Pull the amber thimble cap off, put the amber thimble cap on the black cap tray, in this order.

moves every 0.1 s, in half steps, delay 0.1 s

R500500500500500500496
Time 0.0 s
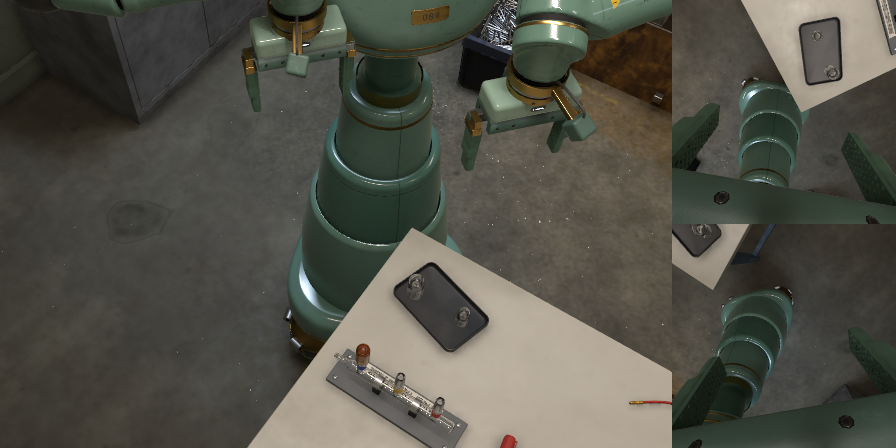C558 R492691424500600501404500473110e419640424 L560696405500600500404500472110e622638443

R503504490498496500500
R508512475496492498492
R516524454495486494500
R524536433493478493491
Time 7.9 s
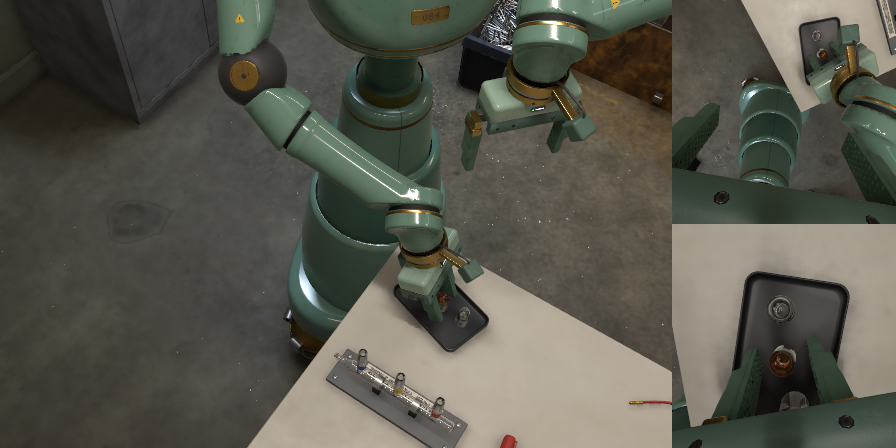C558 R548768387530594484451501413040e475685430 L560696405500600500404500472110e622638443

R502490502
R502476500
R500454500
R498432500
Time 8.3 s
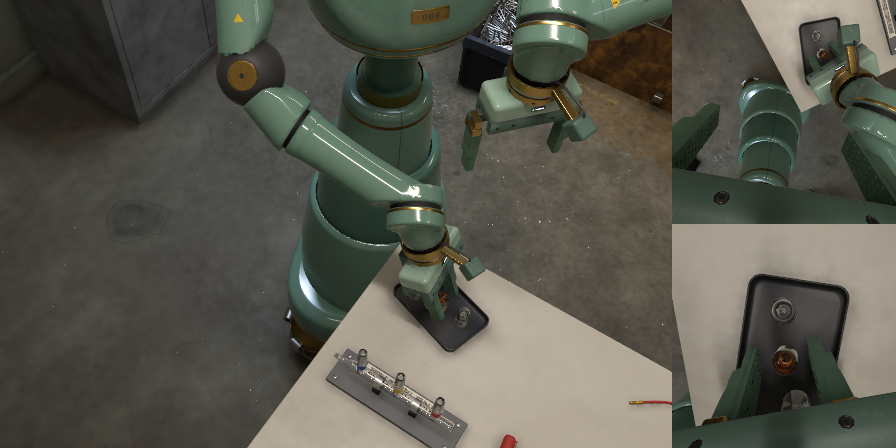C558 R548766387530594484451501413040e474685430 L560696405500600500404500472110e622638443

R498420500
R500418500
R502430500e480478480
R502450500e488482483
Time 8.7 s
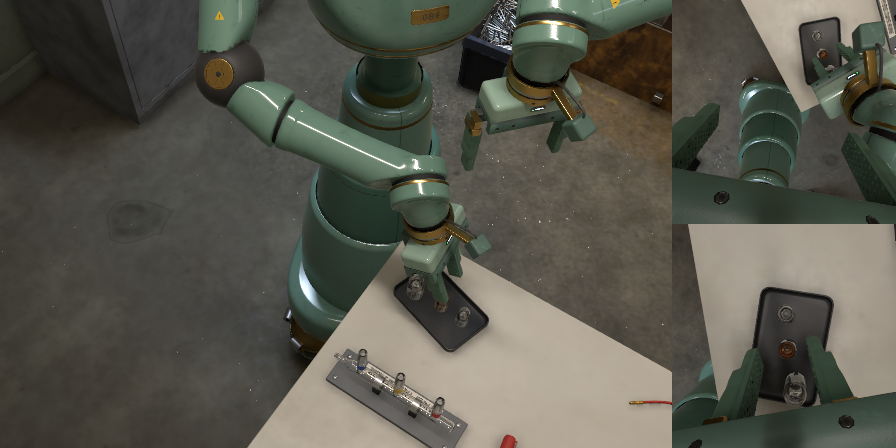C558 R548750387530594484451500413040e468682427 L560696405500600500404500472110e622638443

R500472500
R500488502
hold
hold
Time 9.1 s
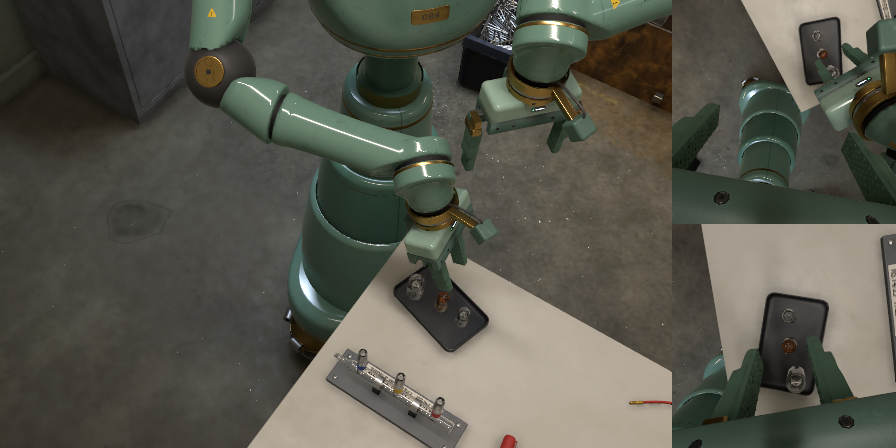C558 R548743387530594484451501413040e466680424 L560696405500600500404500472110e622638443

hold
hold
hold
hold
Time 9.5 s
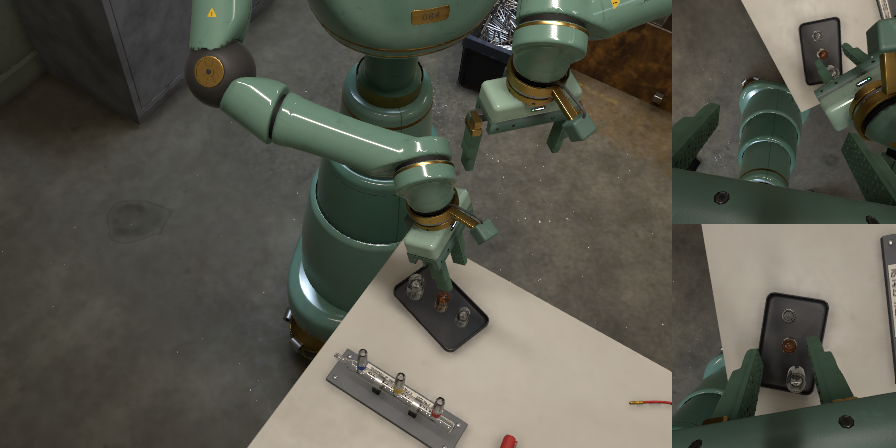C558 R548743387530594484451501413040e466680424 L560696405500600500404500472110e622638443

hold
hold
hold
hold
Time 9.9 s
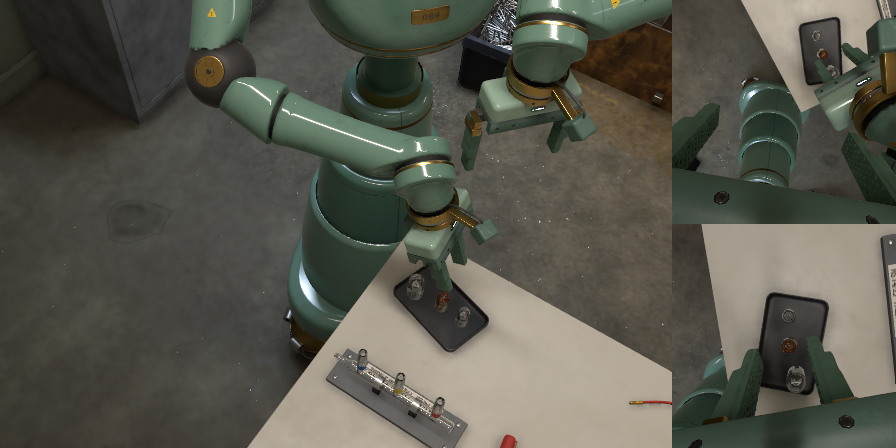C558 R548743387530594484451501413040e466680424 L560696405500600500404500472110e622638443

done
